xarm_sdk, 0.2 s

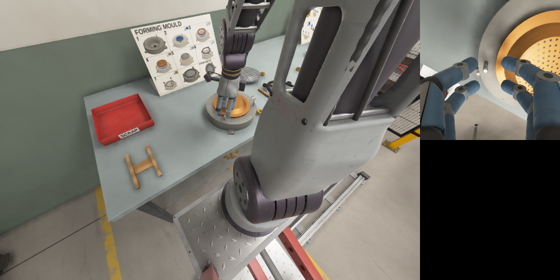R 603 -133 99, 1 1 -100, 61 -79 0, 30, tips 18 -23 147, 18 23 147, -18 24 146, -18 -23 146. Base. Camera 283 151 490, 48 -31 -82, -54 -84 0
arm.set_servo_cartesian([603.4, -133.4, 98.6, 180.0, -0.6, 37.7])
arm.set_gripper_position(204)
arm.move_thumb(18.4, -23.1, 146.8)
arm.move_index(18.4, 23.1, 146.8)
arm.move_middle(-18.4, 23.5, 146.3)
arm.move_ring(-18.4, -23.2, 146.4)
base.move(0.0, 0.0, 0.0)

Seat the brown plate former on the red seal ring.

arm.set_servo_cartesian([603.3, -133.4, 83.5, 180.0, -0.4, 34.8])
arm.move_thumb(18.4, -22.9, 146.8)
arm.move_index(18.4, 23.7, 146.2)
arm.move_middle(-18.4, 23.2, 146.3)
arm.move_ring(-18.4, -23.2, 146.5)
